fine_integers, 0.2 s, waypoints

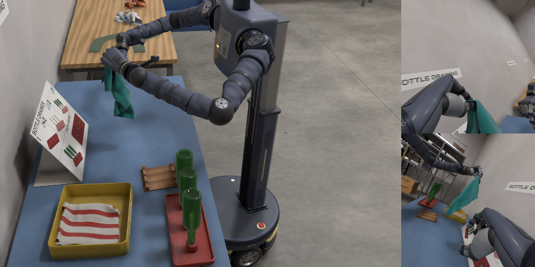R 514 -247 254, 10 58 -81, 38 73 57, 25, tips 15 19 125, 15 75 125, 7 44 74, -10 40 66, -21 39 59. L 600 12 462, 18 -83 -54, -46 41 -79, 0, tips 14 -40 125, 16 -53 126, 6 -45 63, -10 -43 56, -22 -42 51. Base. Camera 781 1496 1163, -29 -76 -58, -94 34 2
51439,-24706,25358,-6210,-28896,-9684,2502,1533,1909,12471,1535,7457,12540,650,4364,7399,-980,3987,6614,-2144,3900,5924,59956,1216,46240,7674,-25773,14722,0,1396,-4011,12461,1648,-5298,12604,613,-4476,6267,-965,-4269,5594,-2177,-4173,5097,0,0,0

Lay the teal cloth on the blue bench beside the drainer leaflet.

51453,-23196,24385,-7048,-27395,-10170,2546,1548,1872,12490,1551,7479,12547,643,4394,7323,-982,3990,6630,-2086,3937,5811,59967,1217,46231,7531,-25774,14899,61,1805,-6799,11247,2188,-2482,11226,612,-4349,6412,-974,-4290,5578,-2118,-4095,5149,0,1,-7
